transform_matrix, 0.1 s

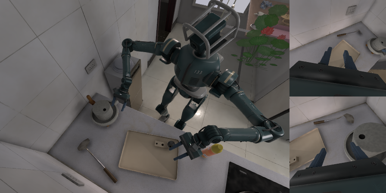R 564 -247 203, 73 23 -64, 28 -96 -2, 78. L 568 248 388, 70 -32 -65, -41 -91 0, 38. Base. Camera 745 224 1101, -37 -37 -85, -70 71 0
right matrix: 0.620 0.278 0.734 0.564 0.163 -0.961 0.225 -0.247 0.768 -0.020 -0.641 0.203; gripper: 0.078
left matrix: 0.589 -0.412 0.695 0.568 -0.265 -0.911 -0.315 0.248 0.763 0.001 -0.646 0.388; gripper: 0.038
base: 0.000 0.000 0.000

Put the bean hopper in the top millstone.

right matrix: 0.597 0.384 0.704 0.549 0.232 -0.923 0.307 -0.191 0.768 -0.020 -0.641 0.193
